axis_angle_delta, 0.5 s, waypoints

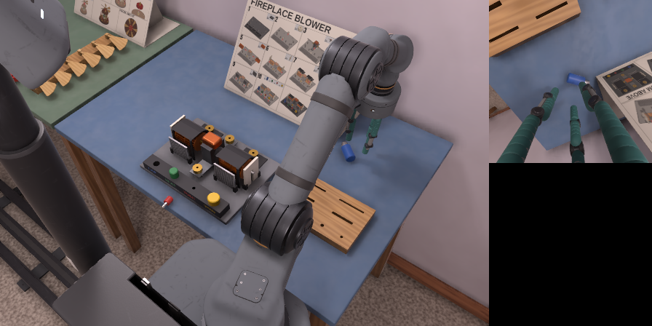R 662 87 81, 6 8 -100, -33 94 5, 51. Base. Camera -145 -198 940, 49 43 -76, 63 -78 -3

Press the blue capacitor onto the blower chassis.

position: -1.5 1.2 -5.2; rotation: -0.88 0.47 -0.12 0.2
base: 0.0 0.0 0.0
